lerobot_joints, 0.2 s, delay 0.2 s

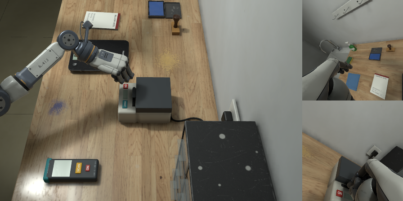R joints -11 25 13 115 -19 -73 57, 392 -442 1015, 20 -28 -94, 51 -79 35, 0, tips 21 44 81, 18 47 124, 6 44 75, -10 40 66, -22 39 60. L joints 99 2 -65 71 55 -100 60, 524 -54 1311, 0 0 -100, -100 0 0, 96, tips 15 12 123, 21 -106 124, 4 -106 125, -13 -107 122, -28 -104 102. Torso joints 743. Camera -83 -981 1814, 46 42 -78, 70 -72 3
{"right_j1.pos": -10.8, "right_j2.pos": 24.8, "right_j3.pos": 13.0, "right_j4.pos": 115.3, "right_j5.pos": -19.0, "right_j6.pos": -73.2, "right_j7.pos": 56.8, "right_grip.pos": 0, "right_thumb_x.pos": 21.4, "right_thumb_y.pos": 43.7, "right_thumb_z.pos": 80.7, "right_index_x.pos": 17.5, "right_index_y.pos": 47.1, "right_index_z.pos": 124.3, "right_middle_x.pos": 6.3, "right_middle_y.pos": 43.6, "right_middle_z.pos": 74.5, "right_ring_x.pos": -10.3, "right_ring_y.pos": 40.2, "right_ring_z.pos": 66.2, "right_little_x.pos": -22.1, "right_little_y.pos": 38.6, "right_little_z.pos": 60.0, "left_j1.pos": 98.5, "left_j2.pos": 1.8, "left_j3.pos": -65.4, "left_j4.pos": 71.3, "left_j5.pos": 55.0, "left_j6.pos": -100.5, "left_j7.pos": 60.0, "left_grip.pos": 100, "left_thumb_x.pos": 15.0, "left_thumb_y.pos": 12.0, "left_thumb_z.pos": 123.1, "left_index_x.pos": 21.1, "left_index_y.pos": -105.6, "left_index_z.pos": 124.2, "left_middle_x.pos": 4.0, "left_middle_y.pos": -106.2, "left_middle_z.pos": 125.3, "left_ring_x.pos": -12.6, "left_ring_y.pos": -106.9, "left_ring_z.pos": 121.5, "left_little_x.pos": -28.2, "left_little_y.pos": -104.4, "left_little_z.pos": 102.2, "t1.pos": 742.8}

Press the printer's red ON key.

{"right_j1.pos": -11.8, "right_j2.pos": 22.8, "right_j3.pos": 10.0, "right_j4.pos": 111.4, "right_j5.pos": -23.2, "right_j6.pos": -69.4, "right_j7.pos": 61.0, "right_grip.pos": 0, "right_thumb_x.pos": 21.4, "right_thumb_y.pos": 44.5, "right_thumb_z.pos": 81.2, "right_index_x.pos": 17.3, "right_index_y.pos": 48.2, "right_index_z.pos": 125.0, "right_middle_x.pos": 6.3, "right_middle_y.pos": 43.6, "right_middle_z.pos": 74.5, "right_ring_x.pos": -10.3, "right_ring_y.pos": 40.3, "right_ring_z.pos": 66.2, "right_little_x.pos": -22.1, "right_little_y.pos": 38.6, "right_little_z.pos": 59.9, "left_j1.pos": 98.5, "left_j2.pos": 1.9, "left_j3.pos": -65.4, "left_j4.pos": 71.5, "left_j5.pos": 55.0, "left_j6.pos": -100.5, "left_j7.pos": 60.0, "left_grip.pos": 100, "left_thumb_x.pos": 15.0, "left_thumb_y.pos": 12.0, "left_thumb_z.pos": 123.1, "left_index_x.pos": 21.1, "left_index_y.pos": -105.6, "left_index_z.pos": 124.2, "left_middle_x.pos": 4.0, "left_middle_y.pos": -106.2, "left_middle_z.pos": 125.3, "left_ring_x.pos": -12.6, "left_ring_y.pos": -106.9, "left_ring_z.pos": 121.5, "left_little_x.pos": -28.2, "left_little_y.pos": -104.4, "left_little_z.pos": 102.2, "t1.pos": 742.8}
